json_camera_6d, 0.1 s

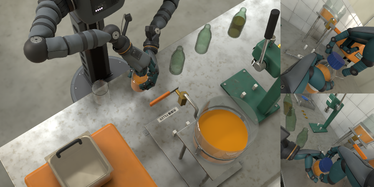R 3 -95 1427, -1 43 90, 93 35 -15, 57, tips 15 10 124, 24 83 125, 6 83 125, -10 40 66, -22 39 59. L -12 -50 1478, -70 71 -11, -70 -65 29, 48, tips 12 -10 123, 20 -73 125, 4 -74 126, -13 -78 122, -28 -81 109. Camera 2271, 1 -43 -90
{"right": {"position": [0.003, -0.095, 1.427], "rotation": [0.378, -0.832, 0.405, 0.926, 0.346, -0.153], "gripper": 0.057, "thumb": [0.015, 0.010, 0.124], "index": [0.024, 0.083, 0.125], "middle": [0.006, 0.083, 0.125], "ring": [-0.010, 0.040, 0.066], "little": [-0.022, 0.039, 0.059]}, "left": {"position": [-0.012, -0.050, 1.478], "rotation": [-0.133, -0.281, -0.950, -0.704, -0.648, 0.290], "gripper": 0.048, "thumb": [0.012, -0.010, 0.123], "index": [0.020, -0.073, 0.125], "middle": [0.004, -0.074, 0.126], "ring": [-0.013, -0.078, 0.122], "little": [-0.028, -0.081, 0.109]}}

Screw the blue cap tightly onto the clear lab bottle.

{"right": {"position": [0.002, -0.094, 1.427], "rotation": [0.085, -0.899, 0.430, 0.996, 0.081, -0.029], "gripper": 0.057, "thumb": [0.015, 0.010, 0.124], "index": [0.024, 0.083, 0.125], "middle": [0.006, 0.083, 0.125], "ring": [-0.010, 0.040, 0.065], "little": [-0.021, 0.039, 0.059]}, "left": {"position": [-0.011, -0.050, 1.477], "rotation": [-0.134, -0.280, -0.951, -0.705, -0.648, 0.290], "gripper": 0.033, "thumb": [0.014, -0.043, 0.119], "index": [0.020, -0.054, 0.121], "middle": [0.004, -0.064, 0.123], "ring": [-0.012, -0.074, 0.121], "little": [-0.028, -0.078, 0.109]}}
